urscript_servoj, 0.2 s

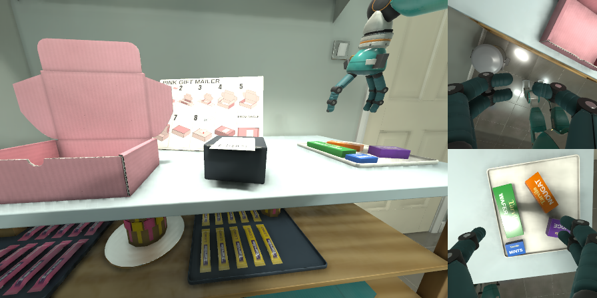R joints 140 125 -103 97 -87 89 -63, 407 -606 949, 18 -11 -98, -45 -89 1, 105, tips 0 -62 145, 12 60 147, -12 60 147. L joints 150 97 -103 118 -68 83 -40, 454 277 989, 14 -10 -98, 0 -99 10, 24, tips 0 21 130, 12 -20 131, -12 -20 131. Torso joints 363. Base. Head -28 14. Camera 175 -44 935, 86 -46 -24, -47 -88 0
servoj([2.4386, 2.1818, -1.7962, 1.6922, -1.5102, 1.5538, -1.1077]) # right
rq_move(43) # right
set_thumb([0.000, -0.062, 0.145]) # right
set_index([0.012, 0.060, 0.147]) # right
set_middle([-0.012, 0.060, 0.147]) # right
servoj([2.6171, 1.6904, -1.7908, 2.0681, -1.1828, 1.4514, -0.6966]) # left
rq_move(207) # left
set_thumb([0.000, 0.021, 0.130]) # left
set_index([0.012, -0.020, 0.131]) # left
set_middle([-0.012, -0.020, 0.131]) # left
set_torso([0.363])
set_base([0.000, 0.000, 0.0000])
set_head([-0.4899, 0.2451])

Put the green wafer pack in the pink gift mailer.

servoj([2.4250, 2.1185, -1.8176, 1.6329, -1.4645, 1.5654, -1.1631]) # right
rq_move(57) # right
set_thumb([0.000, -0.057, 0.145]) # right
set_index([0.012, 0.055, 0.147]) # right
set_middle([-0.012, 0.055, 0.147]) # right
set_thumb([0.000, 0.020, 0.129]) # left
